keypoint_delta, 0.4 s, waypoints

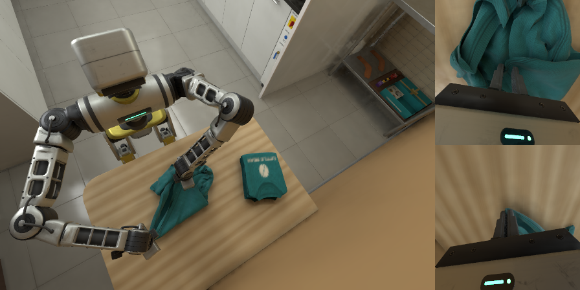R -147 910 -3, -1 100 1, -64 -1 77, 3. L -27 948 240, 0 100 0, 38 0 -93, 18. Base. Camera 1768, 11 91 41, 99 -12 0

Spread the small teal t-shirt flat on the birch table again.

R500500500503500496497500503 L502500496497501506502501495 B500500500
